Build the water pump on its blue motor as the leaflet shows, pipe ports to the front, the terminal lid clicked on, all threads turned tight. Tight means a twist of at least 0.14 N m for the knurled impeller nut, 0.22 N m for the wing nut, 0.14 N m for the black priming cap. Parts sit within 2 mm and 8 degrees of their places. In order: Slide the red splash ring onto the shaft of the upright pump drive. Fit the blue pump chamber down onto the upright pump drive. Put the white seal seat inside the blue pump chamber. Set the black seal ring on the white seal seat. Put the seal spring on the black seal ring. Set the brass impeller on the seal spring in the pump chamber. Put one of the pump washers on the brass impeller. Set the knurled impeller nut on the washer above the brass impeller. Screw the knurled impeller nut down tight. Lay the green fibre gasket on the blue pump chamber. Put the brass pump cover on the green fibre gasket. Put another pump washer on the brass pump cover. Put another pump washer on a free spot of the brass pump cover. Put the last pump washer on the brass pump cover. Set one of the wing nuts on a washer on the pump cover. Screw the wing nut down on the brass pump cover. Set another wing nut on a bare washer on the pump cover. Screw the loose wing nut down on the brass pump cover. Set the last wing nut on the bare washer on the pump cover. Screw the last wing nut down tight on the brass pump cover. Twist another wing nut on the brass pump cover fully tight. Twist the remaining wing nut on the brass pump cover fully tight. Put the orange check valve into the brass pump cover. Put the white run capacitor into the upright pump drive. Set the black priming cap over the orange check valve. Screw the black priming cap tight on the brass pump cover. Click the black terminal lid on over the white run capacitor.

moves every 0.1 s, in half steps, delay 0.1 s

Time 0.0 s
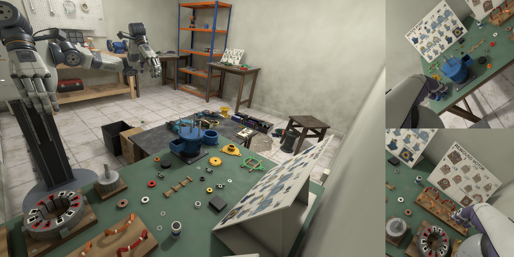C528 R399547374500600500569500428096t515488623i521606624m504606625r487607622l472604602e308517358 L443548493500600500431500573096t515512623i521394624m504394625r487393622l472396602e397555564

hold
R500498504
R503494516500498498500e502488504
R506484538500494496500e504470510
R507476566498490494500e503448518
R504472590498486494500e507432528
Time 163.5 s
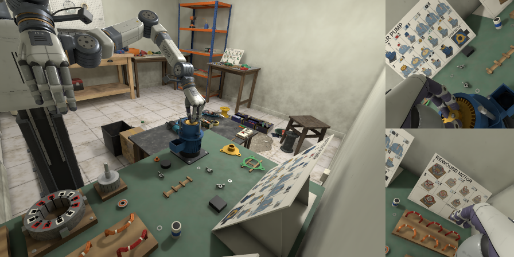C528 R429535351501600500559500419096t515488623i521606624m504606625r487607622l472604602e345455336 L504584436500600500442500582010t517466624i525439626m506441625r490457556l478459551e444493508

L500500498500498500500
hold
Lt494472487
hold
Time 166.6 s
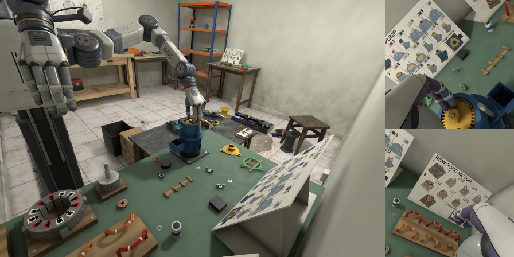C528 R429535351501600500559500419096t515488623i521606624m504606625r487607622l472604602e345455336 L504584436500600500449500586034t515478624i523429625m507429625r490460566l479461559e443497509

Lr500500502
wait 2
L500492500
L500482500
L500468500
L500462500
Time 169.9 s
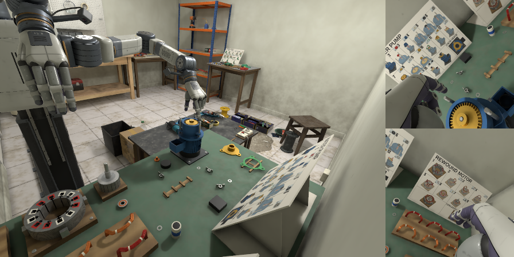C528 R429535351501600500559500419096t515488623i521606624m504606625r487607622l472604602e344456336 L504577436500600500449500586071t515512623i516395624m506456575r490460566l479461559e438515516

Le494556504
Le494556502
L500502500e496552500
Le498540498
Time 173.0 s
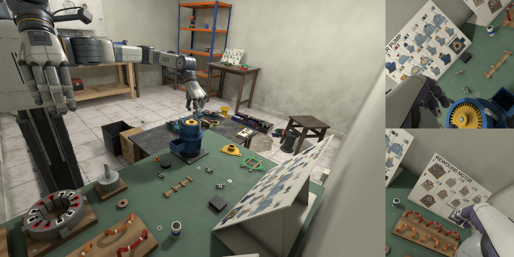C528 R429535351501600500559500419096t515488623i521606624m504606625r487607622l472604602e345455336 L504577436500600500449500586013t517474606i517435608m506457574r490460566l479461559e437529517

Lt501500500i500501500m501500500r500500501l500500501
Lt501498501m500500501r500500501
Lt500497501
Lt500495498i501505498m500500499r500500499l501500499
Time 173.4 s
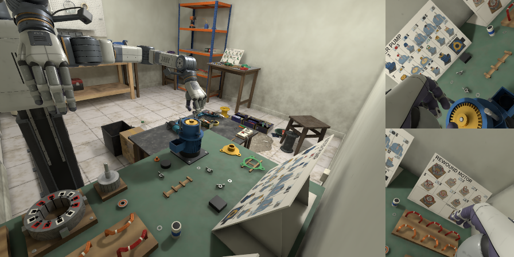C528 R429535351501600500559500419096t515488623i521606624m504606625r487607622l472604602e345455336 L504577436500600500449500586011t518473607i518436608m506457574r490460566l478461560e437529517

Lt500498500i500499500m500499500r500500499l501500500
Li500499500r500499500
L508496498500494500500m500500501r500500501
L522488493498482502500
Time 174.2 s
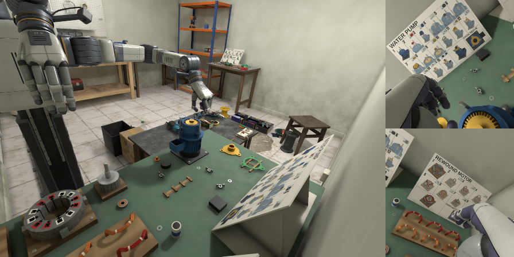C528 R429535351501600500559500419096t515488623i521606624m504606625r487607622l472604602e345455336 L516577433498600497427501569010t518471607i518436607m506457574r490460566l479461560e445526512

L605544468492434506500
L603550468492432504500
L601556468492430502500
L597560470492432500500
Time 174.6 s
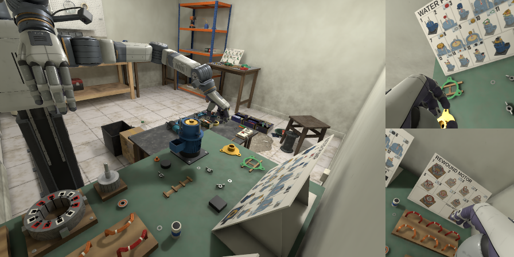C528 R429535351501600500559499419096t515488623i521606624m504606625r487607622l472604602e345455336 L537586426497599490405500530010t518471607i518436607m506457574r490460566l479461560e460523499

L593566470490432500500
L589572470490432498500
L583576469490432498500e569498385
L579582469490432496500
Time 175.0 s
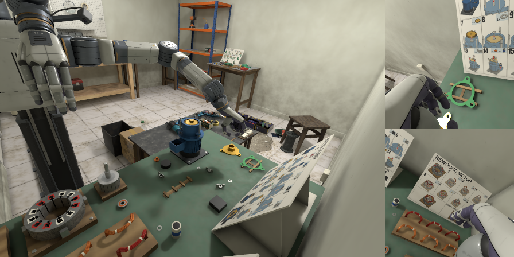C528 R429535351501600500559499419096t515488623i521606624m504606625r487607622l472604602e345455336 L554600420502598482401500486010t518471607i518436607m506457574r490460566l479461560e473522480

L575584471492430494500
L565592473492432494500
L553590474492438494500
L539584480494446494500
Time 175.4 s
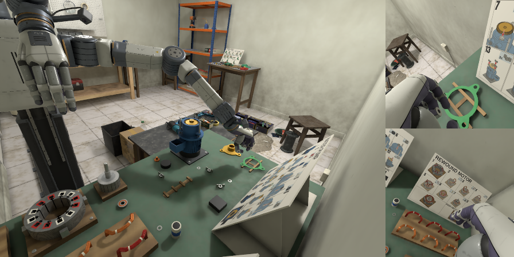C528 R429535351501600500559500419096t515488623i521606624m504606625r487607622l472604602e345455336 L568617414514597480417500445010t518471607i518436607m506457574r490460566l479461560e481530453

L525568483496458496500
L514554489498470496500
L508536492500482498500
L504520498500492498500
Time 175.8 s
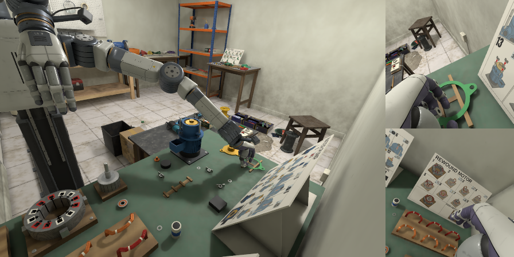C528 R429535351501600500559500419096t515488623i521606624m504606625r487607622l472604602e345455336 L572628412520596482431501428010t518471607i518436607m506457574r490460566l479461560e479543435

hold
hold
hold
L498506498
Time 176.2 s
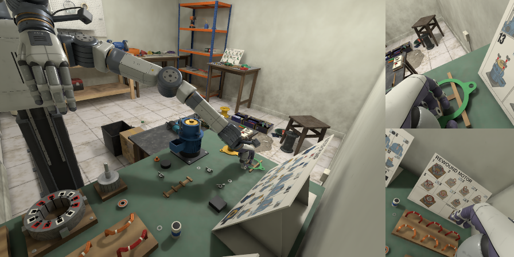C528 R429535351501600500559500419096t515488623i521606624m504606625r487607622l472604602e345455336 L572629412521596482432501427010t518471607i518436607m506457574r490460566l479461560e479544434

L498512498
L500516496
L502514498
L500510498
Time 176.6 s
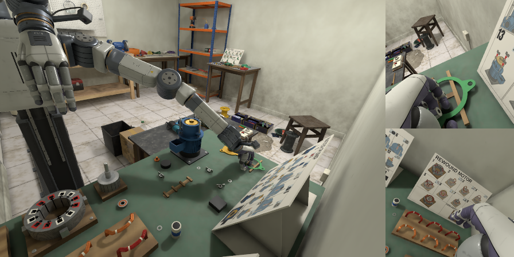C528 R429535351501600500559500419096t515488623i521606624m504606625r487607622l472604602e345455336 L572631411521596482432501427010t518471607i518436607m506457574r490460566l479461560e478546432

hold
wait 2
Lt500495500i500504501
hold
Li500505500
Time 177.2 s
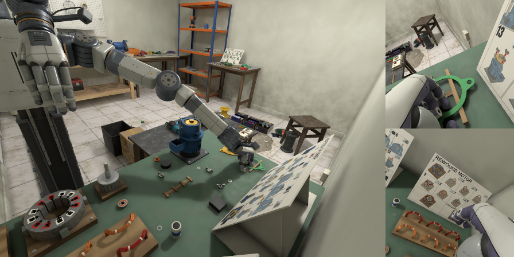C528 R429535351501600500559500419096t515488623i521606624m504606625r487607622l472604602e345455336 L572632411521596482432501427007t518469607i518437608m506457574r490460566l479461560e477547432

Lt500498500i501506500
Li501506500
Lt500503500i501505500
Li501506499
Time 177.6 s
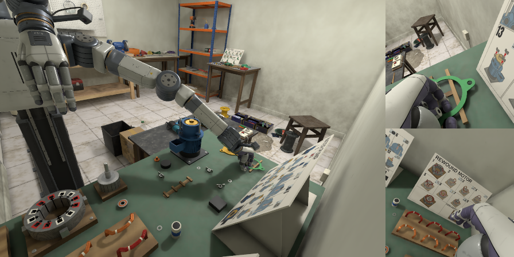C528 R429535351501600500559500419096t515488623i521606624m504606625r487607622l472604602e345455336 L572632411521596482432501427000t518466607i519444609m506457574r490460566l479461560e477547432

Lt500499499i500502499r500500499l500500499
Lt500495498i500503498m500500497r500500497l500500498
Lt500493497i500503497l500500497
Li501504497m500500497r500500497l501500497
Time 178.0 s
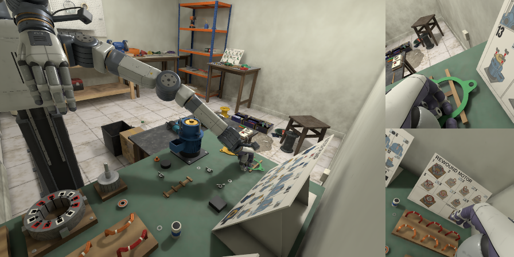C528 R429535351501600500559500419096t515488623i521606624m504606625r487607622l472604602e345455336 L572632411521596482432501427000t517466606i519447608m506457573r490460565l479461559e477547432

Lt501496499i501504498m500500497r500500497
Lm500500497r500500497l501499497
Lm500500497r500500497
Lm500500497r500500497l500500498
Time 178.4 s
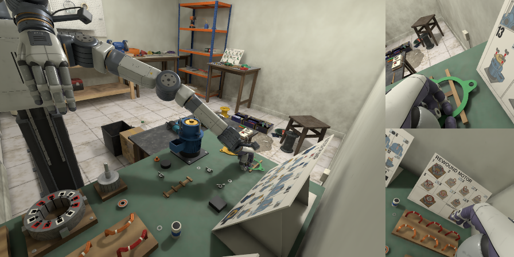C528 R429535351501600500559500419096t515488623i521606624m504606625r487607622l472604602e345455336 L572632411521596482432501427000t518465606i519447607m506457569r490460561l479460555e478547432

Lt500496498m500500497r500499497l500500498
hold
L500490502500504500500m500500497r500499498l500499498
L496472506500508500500
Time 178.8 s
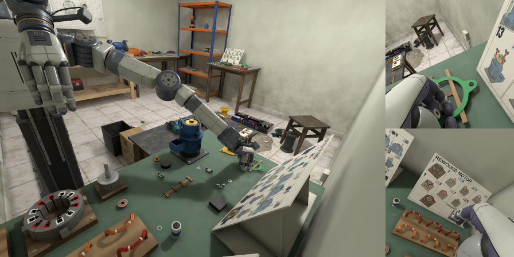C528 R429535351501600500559500419096t515488623i521606624m504606625r487607622l472604602e345455336 L572632411521596482432501427000t517465606i519447607m507456566r490459558l479460553e478546433

L489448514500520500500e525424577
L477432519500536500500i500504498m500499500r499498500l500499500
L465420527500550502500
L453412530500562502500
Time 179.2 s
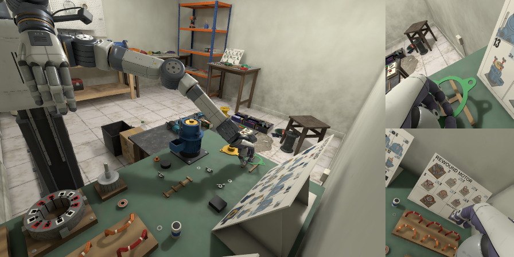C528 R429535351501600500559500419096t515488623i521606624m504606625r487607622l472604602e345455336 L569621414518596479420502440000t517465606i519448607m507456564r490458557l478459552e481530452

L443408534500568502500t501496499i501504498m500499499r500499499l500499499
L434410535498572500500
L428416535498570500500
L424420537498570500500
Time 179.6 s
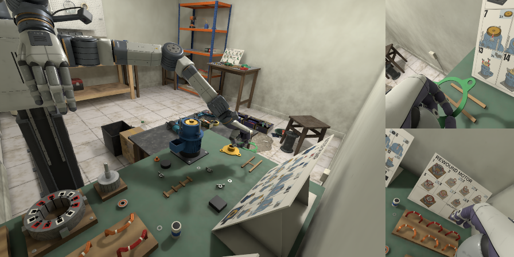C528 R429535351501600500559500419096t515488623i521606624m504606625r487607622l472604602e345455336 L557604420507596474402501480000t518464606i519448608m507455563r490457556l478458551e472522482

L420424537498570502500m500501501r500501501l501501501
L416428541498572502500e424514597
L414434540500572502500e424520583
L412440540498572500500i500503498m500500502r500500501l500500501e431526567
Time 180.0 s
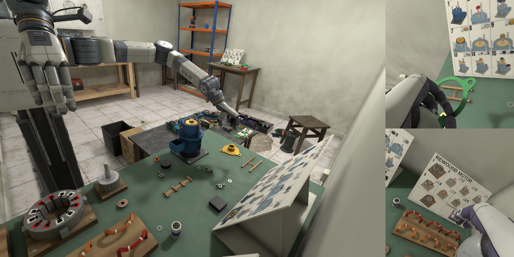C528 R429535351501600500559500419096t515488623i521606624m504606625r487607622l472604602e345455336 L541590427494596473403501526000t518464606i519448608m507456564r490458557l479459552e458524501

L410446538498572500500e438526553
L406450540498572502500
L402456540500572502500
L402464542500570502500
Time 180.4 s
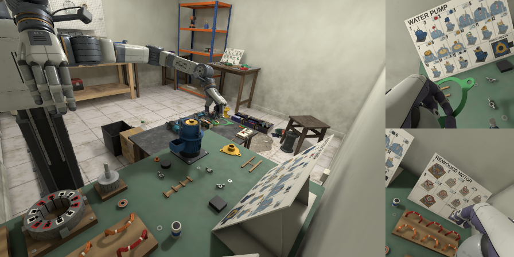C528 R429535351501600500559500419096t515488623i521606624m504606625r487607622l472604602e345455336 L522580435483596479426501567000t518464606i519447608m507456565r490458558l478459553e446529511

L408480538500564502500
L420500535498558502500
L439518525498548502500e484516507
L465532515500534502500e500514498
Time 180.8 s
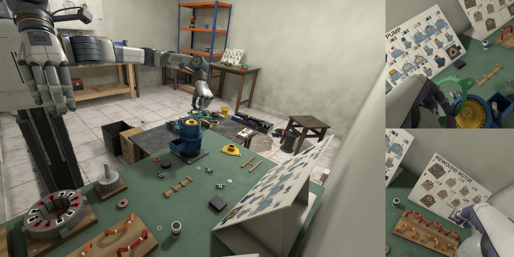C528 R429535351501600500559500419096t515488623i521606624m504606625r487607622l472604602e345455336 L505577443476596488459501591000t518464606i519447608m507456565r490458558l478459553e440532514

L486530505500520502500
L498518502
hold
hold
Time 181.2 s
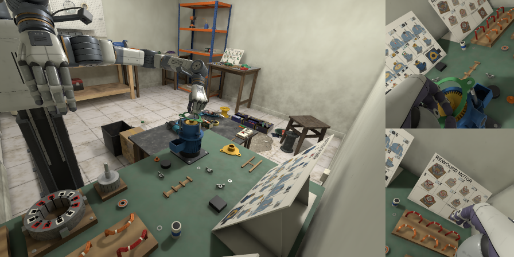C528 R429535351500600500559500419096t515488623i521606624m504606625r487607622l472604602e345455336 L502582444474596491471501596000t518464606i519447608m507456565r490458558l478459553e440533514

L500500500
hold
L502500500502506492500
L504498502503512486500
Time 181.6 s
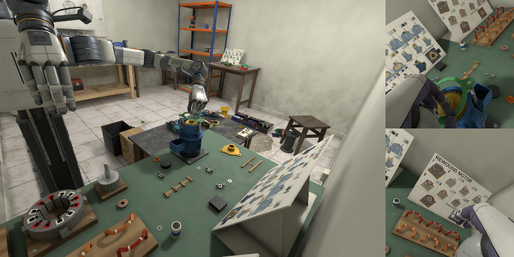C528 R429535351501600500559500419096t515488623i521606624m504606625r487607622l472604602e345455336 L502582444474596491471501596000t518464606i519447608m507456565r490458558l478459553e441533514

L504498502503512486500
hold
hold
L500502500498500498500
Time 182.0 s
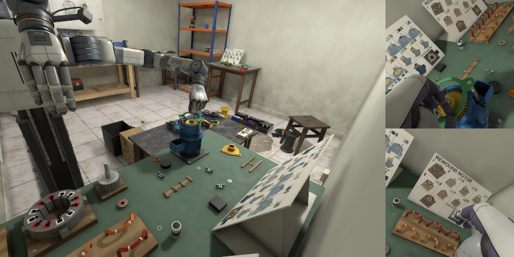C528 R429535351501600500559500419096t515488623i521606624m504606625r487607622l472604602e345455336 L503582444481598493477502597000t518464606i519447608m507456565r490458558l478459553e440533514

L500504500496500498500
L498506500
L500506500498500498500
L500508500
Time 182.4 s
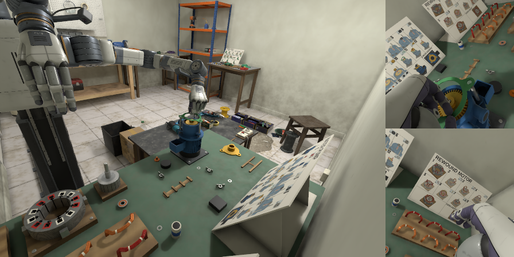C528 R429535351501600500559500419096t515488623i521606624m504606625r487607622l472604602e345455336 L502582444481598492477504597000t518464606i519447608m507456565r490458558l478459553e439534514

L500510500
L500510500
L500512500
L500512500
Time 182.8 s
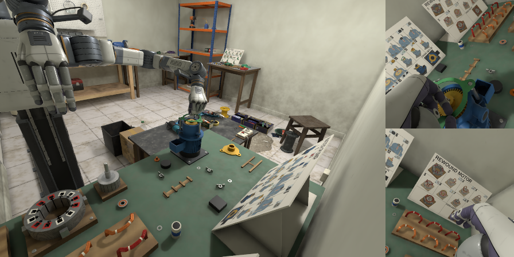C528 R429535351501600500559500419096t515488623i521606624m504606625r487607622l472604602e345455336 L503584444482598492477504597000t518464606i519447608m507456565r490458558l478459553e439534514

L500512500t500497499i501504498
hold
hold
L502504502501498516500
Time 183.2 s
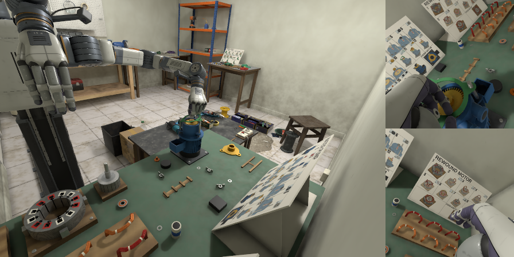C528 R429535351501600500559500419096t515488623i521606624m504606625r487607622l472604602e345455336 L502585444482598492477504597000t518465606i519447608m507456565r490458558l478459553e439534514

L504500502503496532500
L504496502502496542500
L504496502502496538500i501505497m500500499r500500499l500500499
L502498502501498526500m500500498
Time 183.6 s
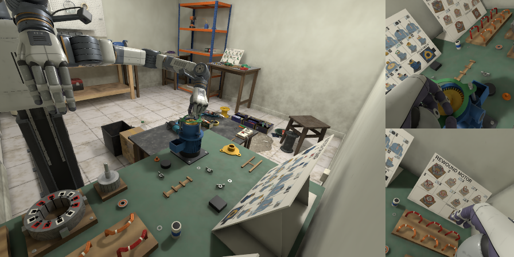C528 R429535351501600500559500419096t515488623i521606624m504606625r487607622l472604602e345455336 L502584445463593492475498597000t518465607i519447608m507456565r490458558l478459553e446531510

L500502500r500499498
L498506500
L498506500m500499499
hold
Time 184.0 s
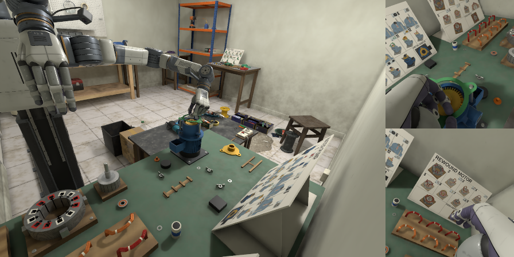C528 R429535351501600500559500419096t515488623i521606624m504606625r487607622l472604602e345455336 L502585445456590492474496597000t518465607i520447608m507456564r490457556l478459552e448531509

hold
hold
hold
Lt500498499i500503499
Lt499500500i500501500
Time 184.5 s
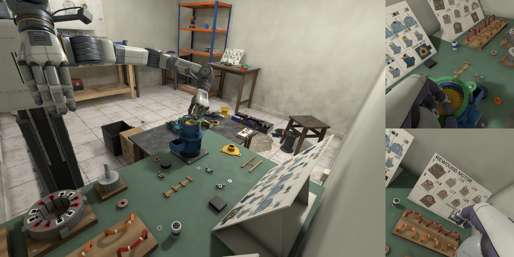C528 R429535351501600500559500419096t515488623i521606624m504606625r487607622l472604602e345455336 L502585445456590492474496597000t518465607i520447608m507455563r490457556l478459552e448531509

Lt500502500i500498500
Lt500505501i500495499
Lt500508500i499489499m500501503r500501502l500500502
Lt500503500m500501506r500500504l501502503
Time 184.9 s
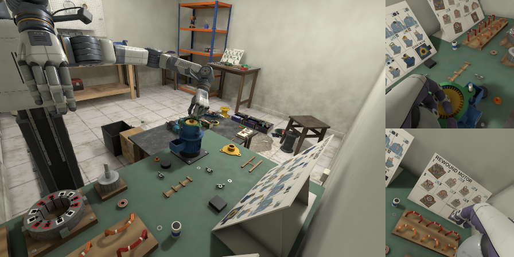C528 R429535351501600500559500419096t515488623i521606624m504606625r487607622l472604602e345455336 L502585445456590492474496597006t518470607i519442608m507455563r490457557l478459552e448531509

Li499494500r500501504l501503504
Lm500500506l500501502
L500496500i499500500m500500505r500503504l500500502
L500486500m500501505r500502504l501501502
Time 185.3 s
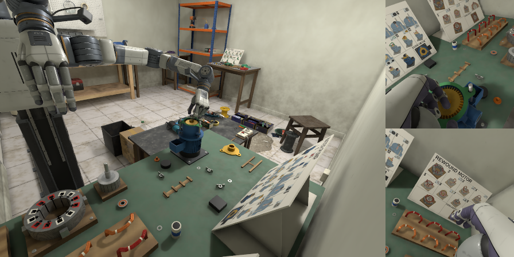C528 R429535351501600500559500419096t515488623i521606624m504606625r487607622l472604602e345455336 L502585445456590492474496597009t518470607i518436608m507456571r490459561l478461555e448531509

L500474500r500501505l501500502
L500462500r500500502l500500502
L500464500r500500502l500500502
Ll500500502
